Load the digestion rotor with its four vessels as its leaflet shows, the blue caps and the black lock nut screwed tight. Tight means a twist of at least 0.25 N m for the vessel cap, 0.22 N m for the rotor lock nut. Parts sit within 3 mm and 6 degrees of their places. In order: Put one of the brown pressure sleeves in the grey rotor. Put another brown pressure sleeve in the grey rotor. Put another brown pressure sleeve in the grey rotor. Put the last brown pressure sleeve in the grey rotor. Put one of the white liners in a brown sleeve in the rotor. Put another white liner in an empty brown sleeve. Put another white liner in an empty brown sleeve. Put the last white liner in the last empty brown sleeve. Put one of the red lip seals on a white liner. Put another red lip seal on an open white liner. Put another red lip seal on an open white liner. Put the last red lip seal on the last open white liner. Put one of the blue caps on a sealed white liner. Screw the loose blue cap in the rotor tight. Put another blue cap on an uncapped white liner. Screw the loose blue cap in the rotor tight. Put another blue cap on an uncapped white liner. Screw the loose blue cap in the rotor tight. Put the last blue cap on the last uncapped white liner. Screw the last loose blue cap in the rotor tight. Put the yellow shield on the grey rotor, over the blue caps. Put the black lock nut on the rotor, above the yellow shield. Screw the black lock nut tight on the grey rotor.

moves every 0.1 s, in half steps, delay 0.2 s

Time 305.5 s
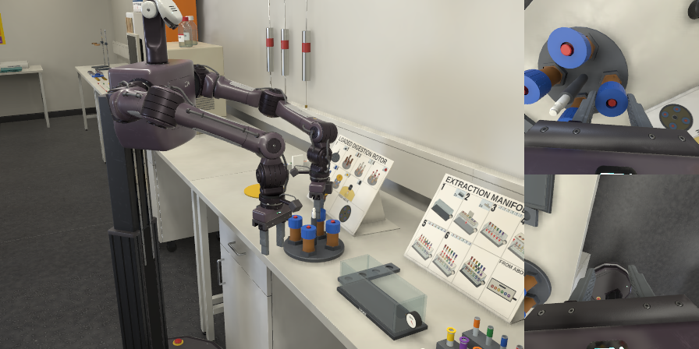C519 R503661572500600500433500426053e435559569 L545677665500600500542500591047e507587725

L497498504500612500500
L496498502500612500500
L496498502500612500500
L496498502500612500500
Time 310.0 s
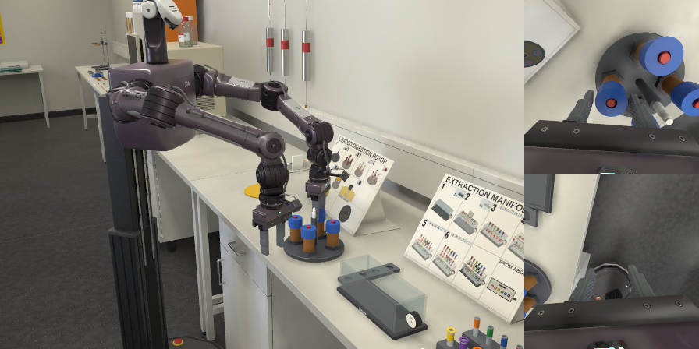C519 R503661572500600500433500426053e435559569 L545677665500600500478500403057e508583725

L497498504500390500500
L497500504500390500500
L496500504500390500500
L496498502500390500500e494506492
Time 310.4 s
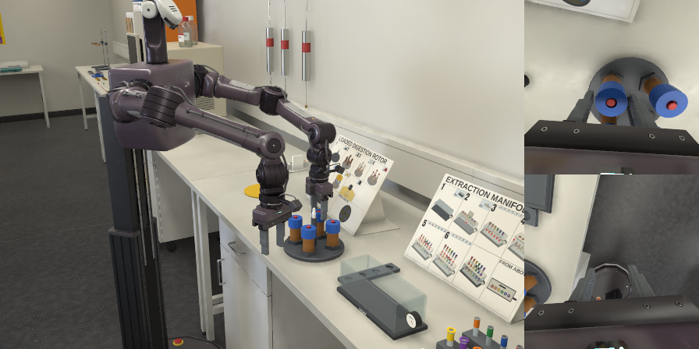C519 R503661572500600500433500426053e435559569 L545677665500600500566500425057e507588725

L497498504500388500500
L499496503500388500500e497494490
L495500503500390500500
L497498504499390498500e499502489
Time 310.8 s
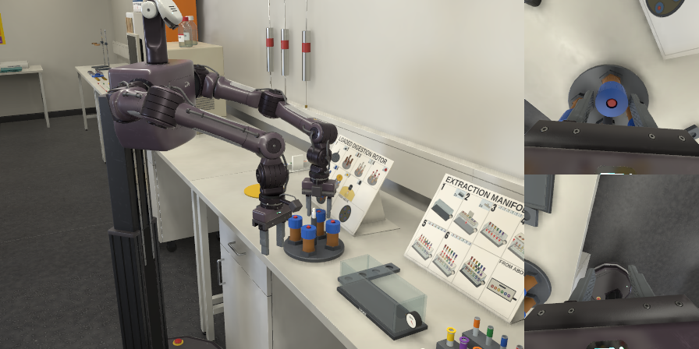C519 R503661572500600500433500426053e435559569 L545677665500600500599500489057e506589725

L496500504500388500500e496500493
L497496504500390500500e498496487
L496498502500394500500e497496490
L499498503499412498500
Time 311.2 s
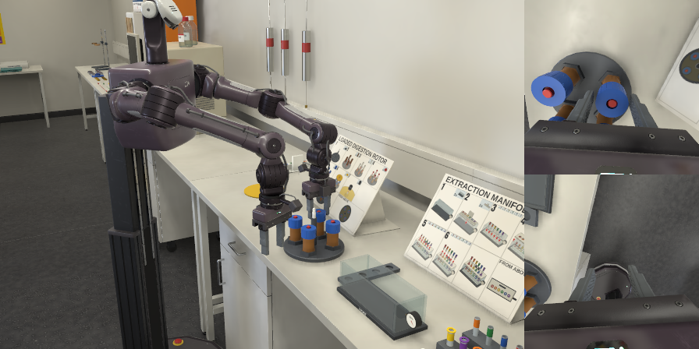C519 R503661572500600500433500426053e435559569 L545677665500600501574500567057e506589725

L497498504500438500460
L496498504498466501460
L497498504498490501460
L497498504500500500460
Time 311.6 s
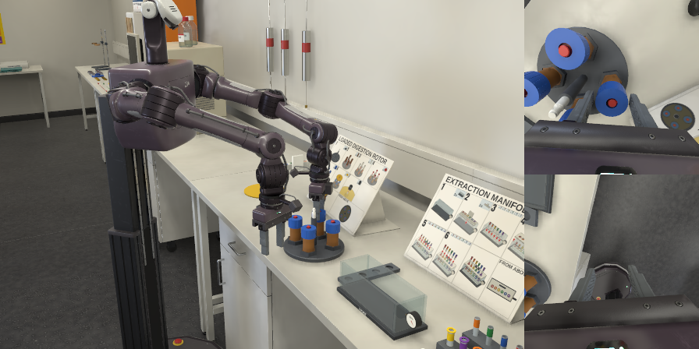C519 R503661572500600500433500426053e435559569 L545677665500600500524500597051e506590725

L497500504500500500490
L497500504500500500490
L497500504500504500490
L497500504500524500500e501488488
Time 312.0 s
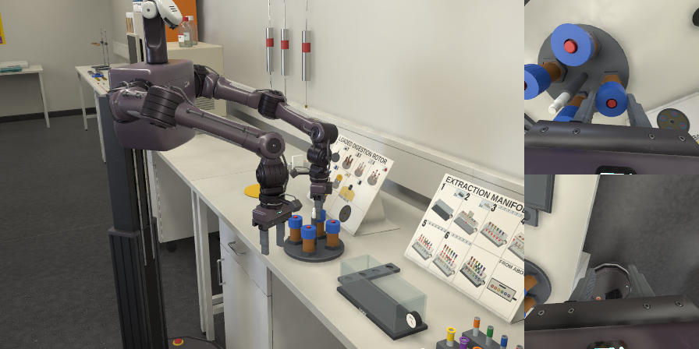C519 R503661572500600500433500426053e435559569 L545677665500600500523500597046e506590725

L497500504500550500500
L497500504500578500500
L497500504502600499500
L497500504500610500500
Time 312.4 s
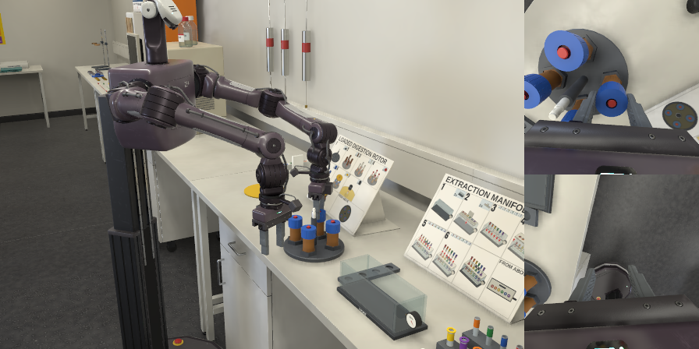C519 R503661572500600500433500426053e435559569 L545677665500600500548500588046e507587725

L497500504500612500500
L497500504499610498500
L496500502500610500500e499476485
L496500502500612500500
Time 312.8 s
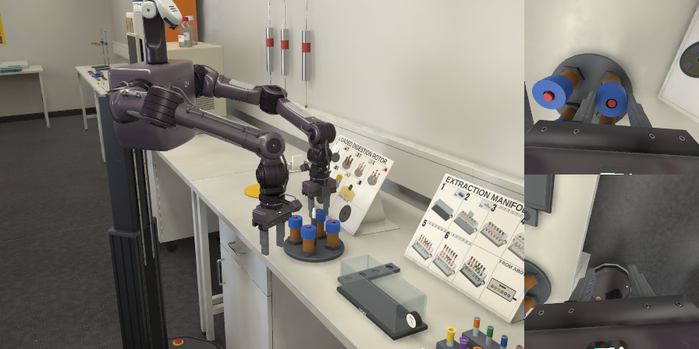C519 R503661572500600500433500426053e435559569 L545677665500600500597500524046e508584725

L496500502500612500500
L496500502499612498500
L496500502499612498500
L496500502500612500500
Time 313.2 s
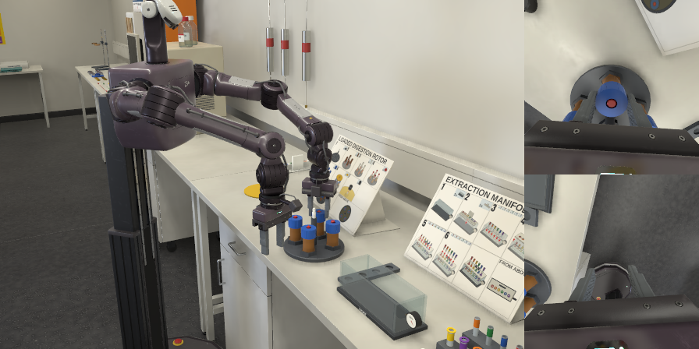C519 R503661572500600500433500426053e435559569 L545677665500600500582500443046e508578723

L496500502500612500500e498474479
L496500502500612500500
L496500502500610500500
L497500504498610501500
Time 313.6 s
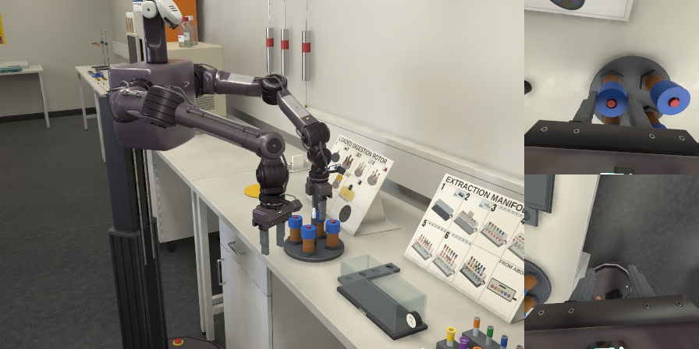C519 R503661572500600500433500426053e435559569 L545677665500600500501500400046e508572721

L496500504498612501500e498496492
L495500503500612500500e500508491
L496500502501612502500e496512488
L497500504501612502500e496510488
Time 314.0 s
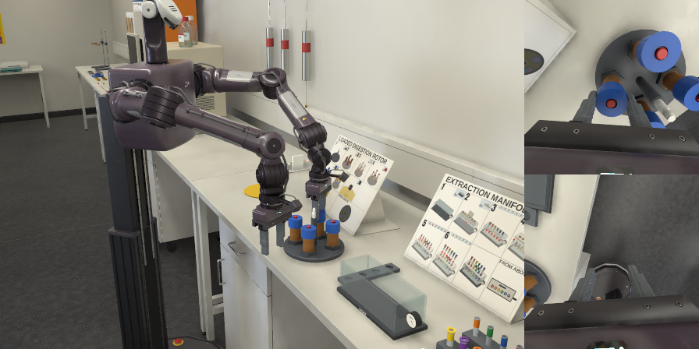C519 R503661571500600500433500426053e435559569 L545678665501600500433500426046e508569720

L496500504498610501500e499504494
L496500504498610501500e499502494
L496500504501612502500e498510487
L497500504501612502500
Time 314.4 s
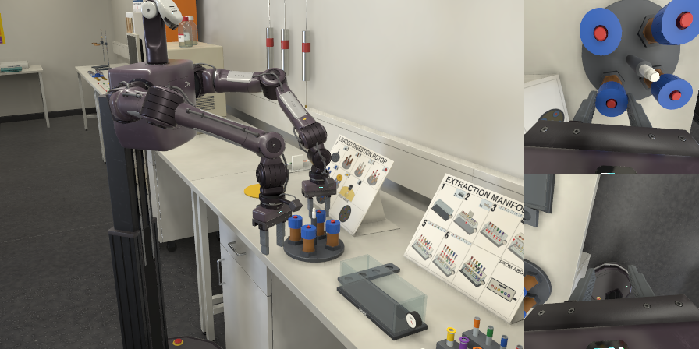C519 R503661571500600500433500426053e435559569 L545678665500600500400500500046e508569720

L497500504501608502500
L496500504500588500500
L496500504500564500515
L497500504501534502511
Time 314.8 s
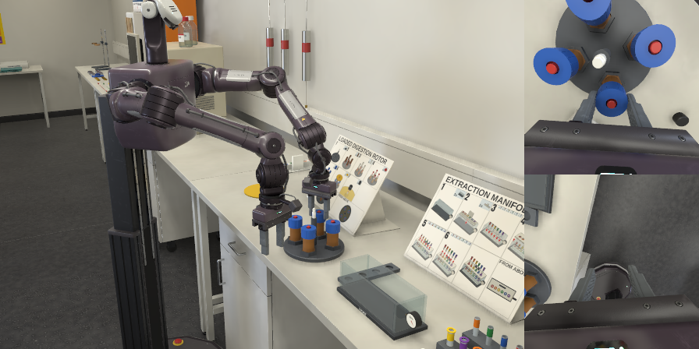C519 R503661572500600500433500426053e435559569 L545678665500600500437501578046e508566718

hold
hold
hold
L500498504500500500500
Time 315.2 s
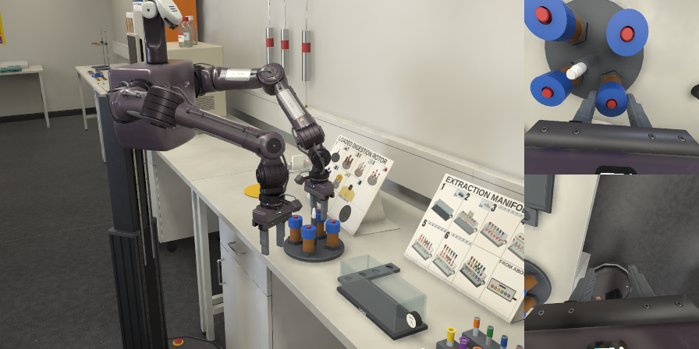C519 R503661572500600500433500426053e435559569 L545678665500600500450500586052e507565717

hold
L497496504
hold
hold
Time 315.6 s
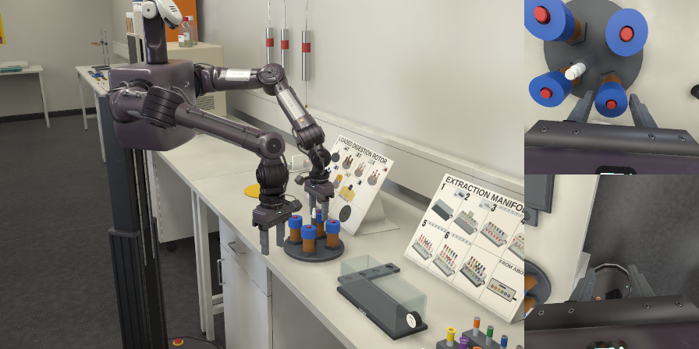C519 R503661572500600500433500426053e435559569 L545678665500600500450500586057e507565717

hold
L499498503500474500500
L499500503500446500500
L497500504500418500500
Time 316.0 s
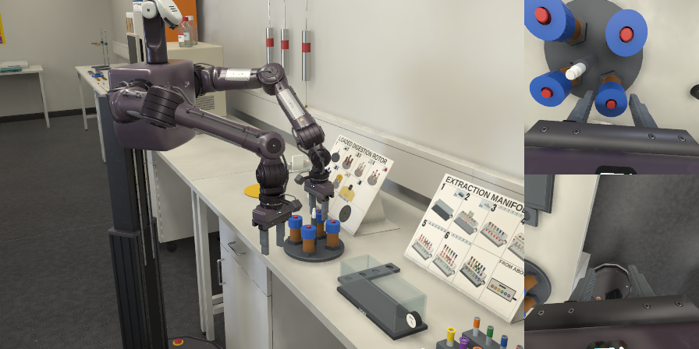C519 R503661572500600500433500426053e435559569 L545678665500600500443500582057e507565717

L497498504500396500500
L497498504500386500500
L498500505500384500500
L497500504499384498500
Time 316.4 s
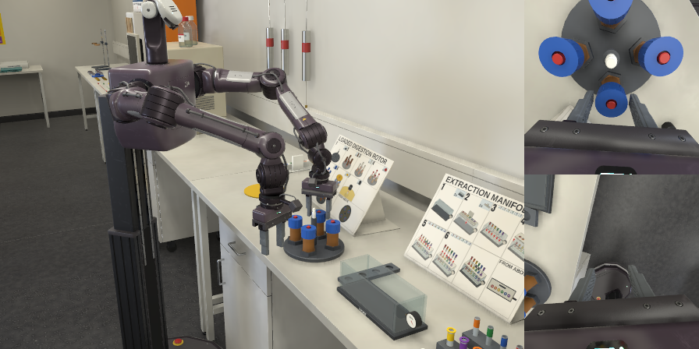C519 R503661572500600500433500426053e435559569 L545678665499600500401499512057e508571720

L497498504501384497500
L497498504500384500500
L497500504500384500500
L497500504500384500500
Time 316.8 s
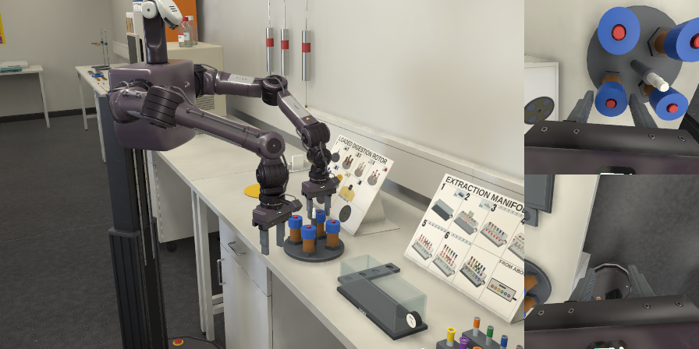C519 R503661572500600500433500426053e435559569 L545678665500600500428500431057e508577723

L497498504500384500500
L497498504500384500500
L496498502500384500500
L497498504500384500500
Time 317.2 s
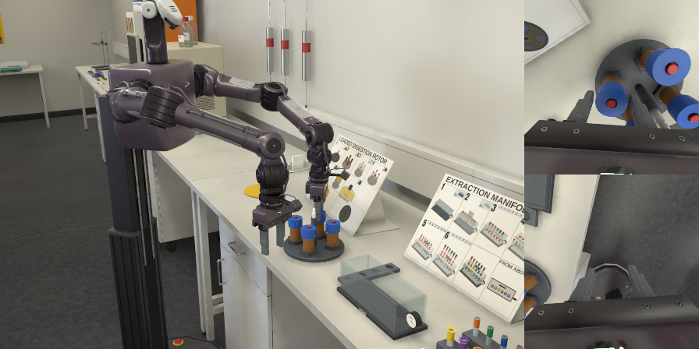C519 R503661572500600500433500426053e435559569 L545678665500600500497500400057e508583724

L497498504499382498500
L497500504499382498500
L496500504500384500500
L497498504500384500500e495506487
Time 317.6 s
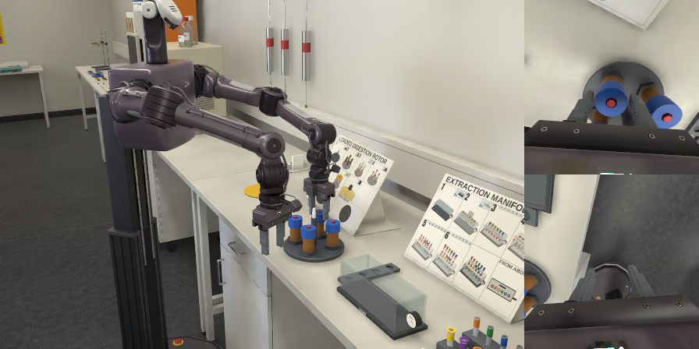C519 R503661572500600500433500426053e435559569 L545678665500600500576500435057e507588725

L496498502500384500500
L496498502500384500500e497498486
L496500504500384500500e499494489
L499496503499384498500
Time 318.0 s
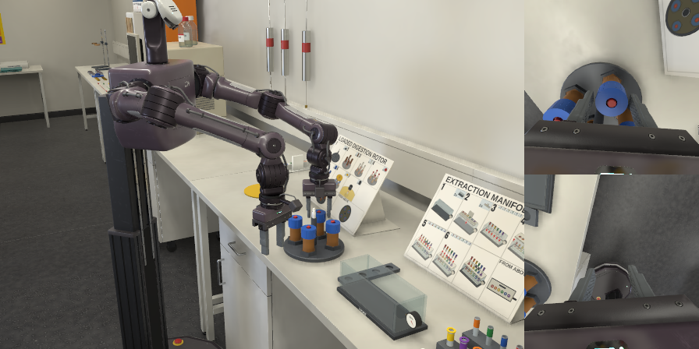C519 R503661572500600500433500426053e435559569 L545678665500600501596500528057e506590725

L497496504498388501500e499498489
L497500504498408501500
L499498503500434500460
L496498504500464500460
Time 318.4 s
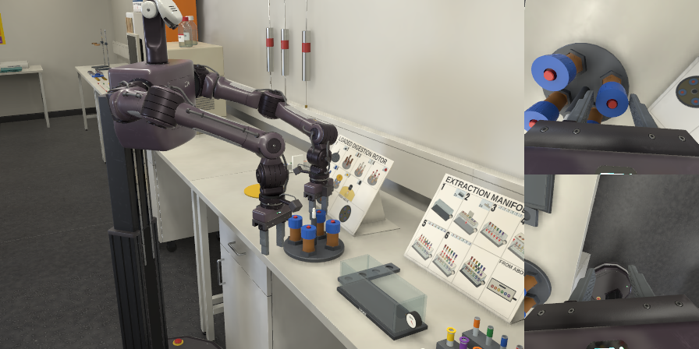C519 R503661572500600500433500426053e435559569 L545678665500600500551500586057e506589725

L496498504500490500460
L496500504500500500460
L497500504500500500490
L497500504500500500490
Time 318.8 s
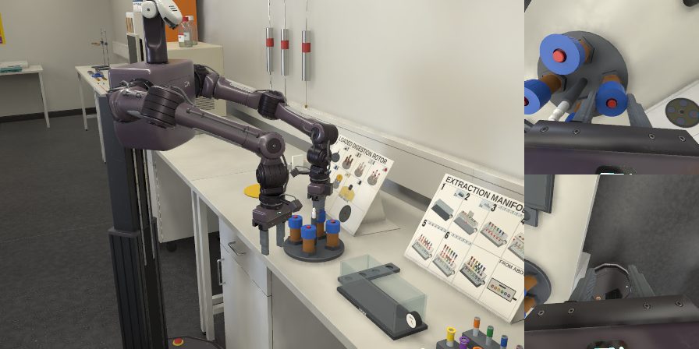C519 R503661572500600500433500426053e435559569 L545678665500600500542500591046e506590725

L497500504500504500490
L497500504500524500500
L497500504500550500500
L497500504500578500500e502484490
L497500504500600500500
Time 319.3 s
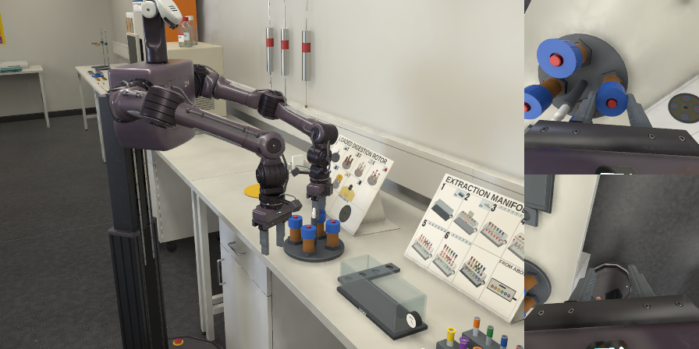C519 R503661572500600500433500426053e435559569 L545678665500600500558500581046e506589725

L497500504500610500500
L496500502500610500500
L497500504500610500500
L497500504500612500500e502476486
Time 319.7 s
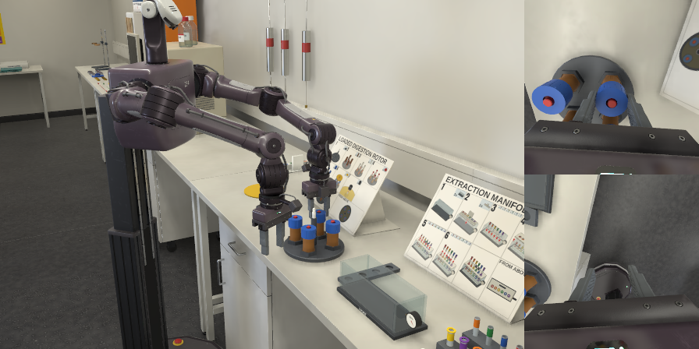C519 R503661572500600500433500426053e435559569 L545678665500600500599500516046e507585724

L497500504500612500500
L497500504500612500500
L497500504500610500500
L497500504500610500500
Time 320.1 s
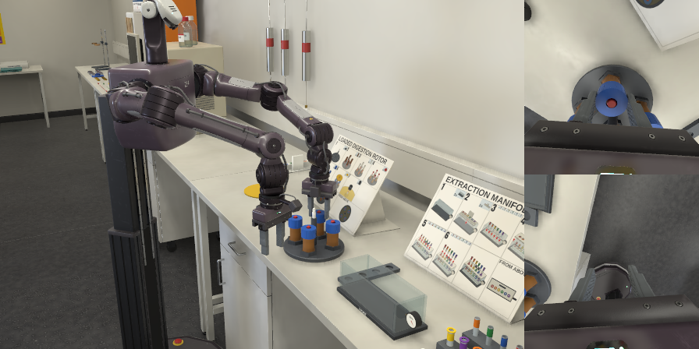C519 R503661572500600500433500426053e435559569 L545678665500600500577500436046e508580723

L497500504500612500500
L497500504500612500500e498476479
L497500504500610500500
L497500504499612498500
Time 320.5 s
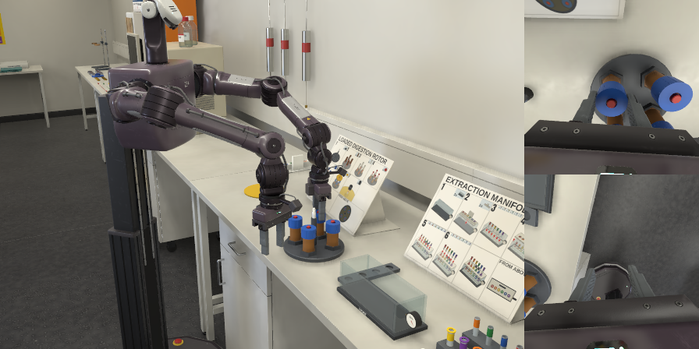C519 R503661572500600500433500426053e435559569 L545678665499600500493500400046e508575722

L497500504499612498500
L497500504500610500500e497492481
L497500504500610500500e497500486
L497500504500610500500e495506491
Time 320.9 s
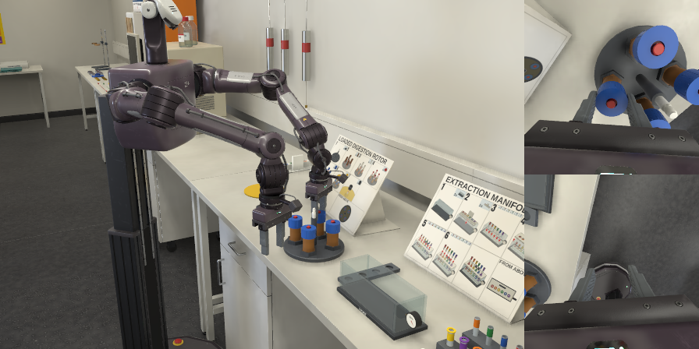C519 R503661572500600500433500426053e435559569 L545678665500600500427500431046e508570720

L497500504500602500500e499510489
L497500504500592500500e498512492
L497500504500578500500
L497500504500564500500
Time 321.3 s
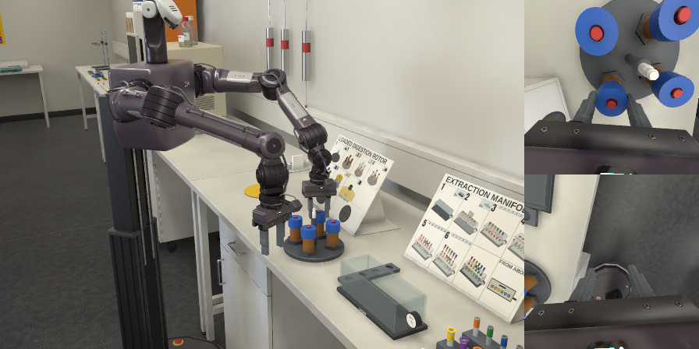C519 R503661572500600500433500426053e435559569 L545678665500600500400500508046e508570719

L496500502500550500500e497508490
L496500502500538500500
L497500504498524501500
hold
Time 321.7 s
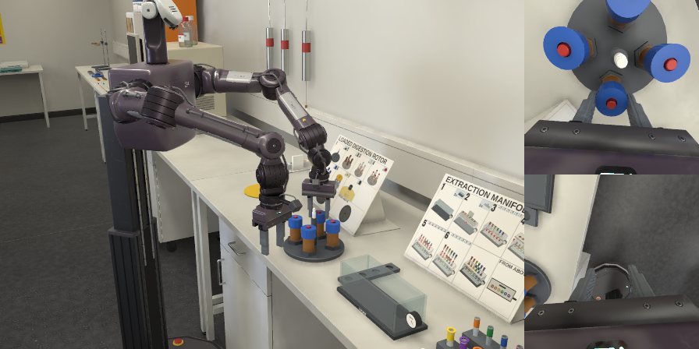C519 R503661572500600500433500426053e435559569 L545678665500600501407500535046e508570719

L497500504500510500500
hold
L496500502500510500515
L496500502500508500514
hold
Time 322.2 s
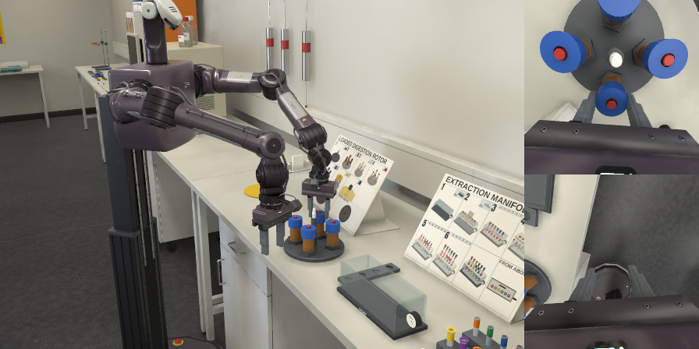C519 R503661572500600500433500426053e435559569 L545678665500600500408500538046e508570719

hold
L498498505
hold
L498494505
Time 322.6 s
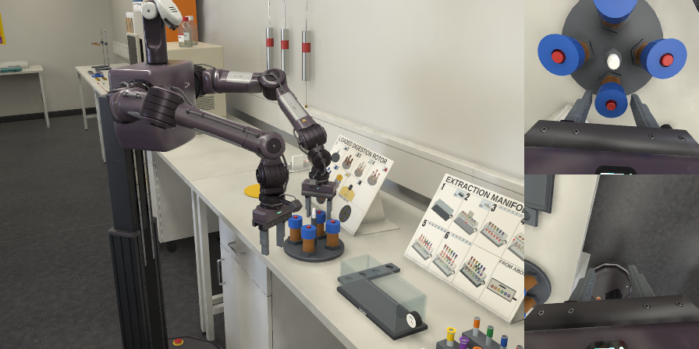C519 R503661571500600500433500426053e435559569 L545679665500600500409500541060e508570719

L497478504
L497462508
L488456530500490500500
L478460558500480500500e512480568
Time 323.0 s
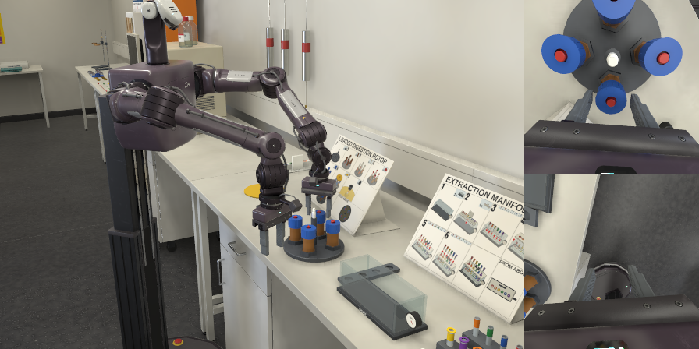C519 R503661572500600500433500426053e435559569 L545674665500600500409500541060e508567721

L468478583498472501500
L463498599498468501500
L461510605500468500500
L462512602500470500500
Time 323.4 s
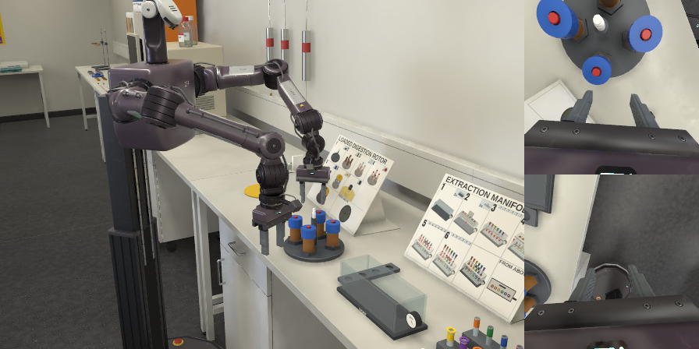C519 R503661572500600500433500426053e435559569 L539669682500600500403500523060e510563741

L461514600501470502500
L461516600501468502500
L461516600500468500500
L460516603500468500500e460520594
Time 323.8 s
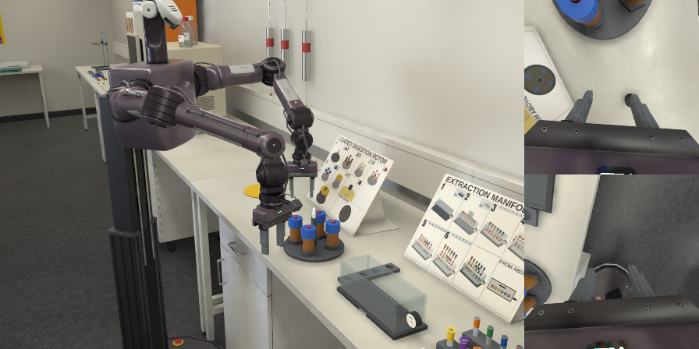C519 R503661572500600500433500426053e435559569 L530673706500600500400500496060e506564763

L462514602500468500500e451524590
L463514604501468502500e449516582
L462514602501468502500
L463514599500468500500
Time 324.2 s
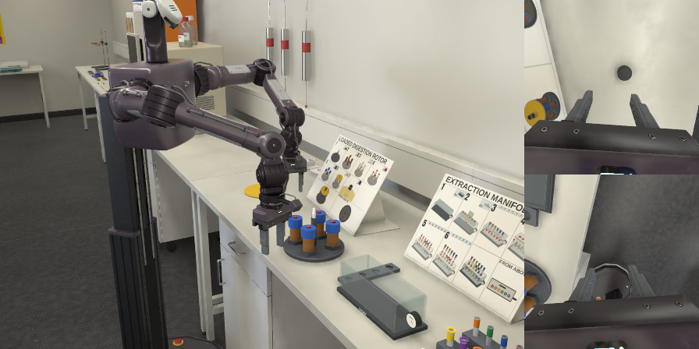C519 R503661572500600500433500426053e436559569 L523676726500600500403500475060e495568784

L460514599500468500500
L461512600502468499500
L461514600502470499500
L461514600500470500500
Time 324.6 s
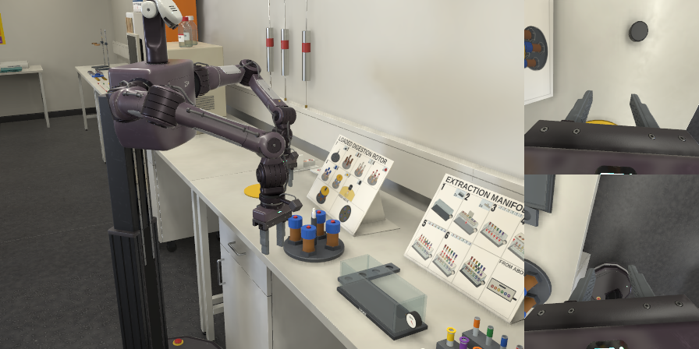C519 R503661572500600500433500426053e436559569 L515679748500600500413500451060e478570800

L461512600500468500500
L461512600500468500500
L462516598500468500500
L461518596500468500500
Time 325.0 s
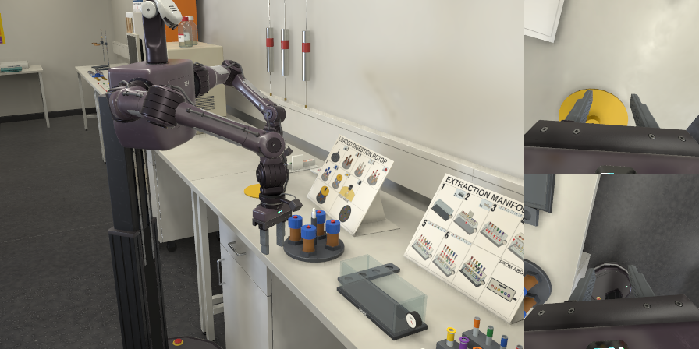C519 R503661572500600500433500426053e436559569 L507682771500600500427500432060e458571810

L465524587501474502500
L472528573500482500500
L481530547
L488526524502498499500
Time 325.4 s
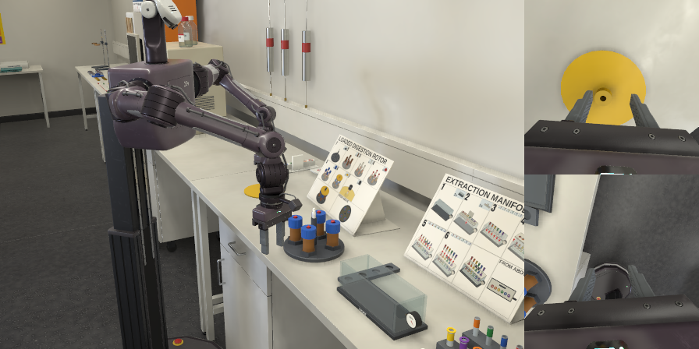C519 R503661572500600500433500426053e436559569 L500688790500600499441499419060e447570812

L495514507
hold
hold
hold
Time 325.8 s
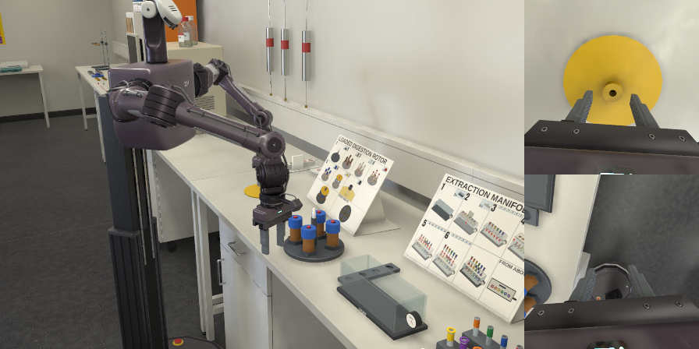C519 R504661572500600500433500426053e436559569 L499692793500600500442500418060e448570812

hold
hold
L498500496
L497500495
L497498495
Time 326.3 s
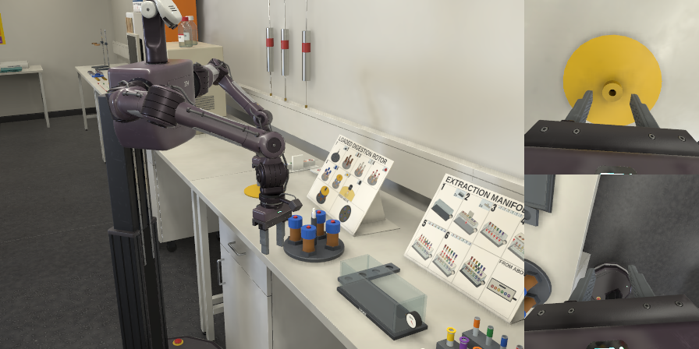C519 R503661572500600500433500426053e436559569 L498692793500600500442500418060e448570812

hold
hold
L498512501e524494499
L498526501e541496493
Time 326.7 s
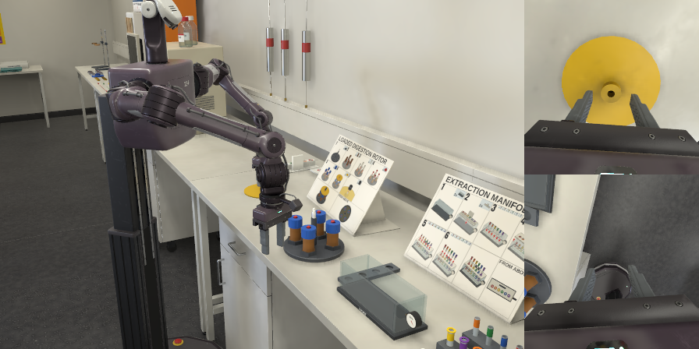C519 R503661572500600500433500426053e436559569 L498692793500600500442500419060e448570812

L499528498e538500492
L500522500
L497512499
hold
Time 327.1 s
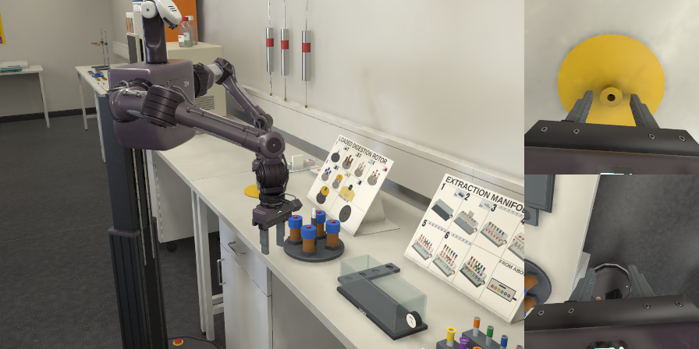C519 R504661572500600500433500426053e436559569 L499698793500600500442500419060e455569811

hold
L497498499500500500460
L499498498500500500460
L499498498500500500460
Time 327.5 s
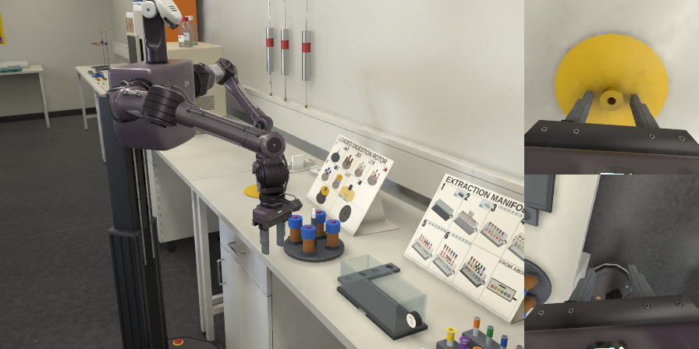C519 R503661572500600500433500426053e436559569 L498698793500600500442500418060e455569811

hold
hold
L497498499500500500460
L496498500500500500462
